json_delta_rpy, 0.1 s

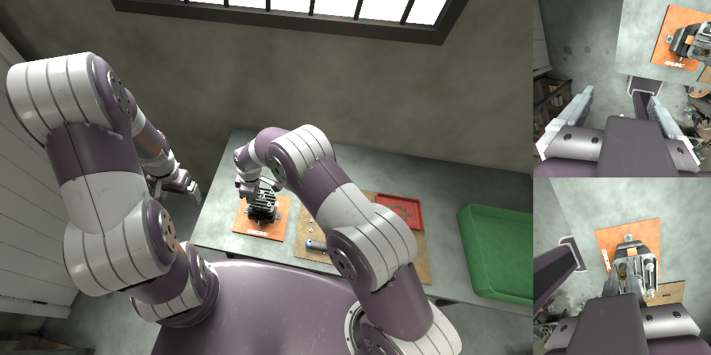R 396 148 979, 0 1 -100, 100 1 0, 16. L 300 333 1084, -1 0 -100, 0 -100 0, 94. Base. Camera 11 17 1721, 54 11 -84, 21 -98 0

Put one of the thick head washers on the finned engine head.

{"right": {"position": {"x": 0.7, "y": -0.4, "z": -2.1}, "grip": 0.00}}
